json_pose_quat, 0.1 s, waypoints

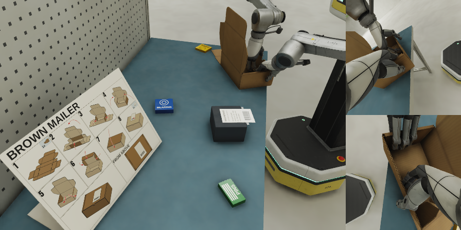R 511 -33 883, -48 -29 -83, 71 43 -56, 45, tips 14 20 134, 25 81 135, 6 82 135, -11 82 131. L 559 153 885, 0 -2 -100, 7 100 -2, 4, tips 24 -78 123, 29 -99 133, 6 -97 141, -17 -96 135. Base. Camera 1214 1033 1540, -19 -75 -63, -97 24 0
{"right": {"position": [0.511, -0.033, 0.883], "rotation": [0.143, -0.467, -0.834, 0.255], "gripper": 0.045, "thumb": [0.014, 0.020, 0.134], "index": [0.025, 0.081, 0.135], "middle": [0.006, 0.082, 0.135], "ring": [-0.011, 0.082, 0.131]}, "left": {"position": [0.559, 0.153, 0.885], "rotation": [0.000, 0.036, 0.999, -0.011], "gripper": 0.004, "thumb": [0.024, -0.078, 0.123], "index": [0.029, -0.099, 0.133], "middle": [0.006, -0.097, 0.141], "ring": [-0.017, -0.096, 0.135]}, "base": [0.000, 0.000, 0.000]}

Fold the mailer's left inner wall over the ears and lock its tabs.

{"right": {"position": [0.510, -0.034, 0.874], "rotation": [0.147, -0.466, -0.833, 0.261], "gripper": 0.063, "thumb": [0.014, 0.021, 0.134], "index": [0.027, 0.107, 0.134], "middle": [0.007, 0.092, 0.138]}, "left": {"position": [0.561, 0.154, 0.883], "rotation": [0.002, 0.034, 0.999, -0.012], "gripper": 0.000, "thumb": [0.026, -0.085, 0.118], "index": [0.030, -0.105, 0.132], "middle": [0.005, -0.108, 0.140], "ring": [-0.018, -0.104, 0.134]}, "base": [0.000, 0.000, -0.001]}
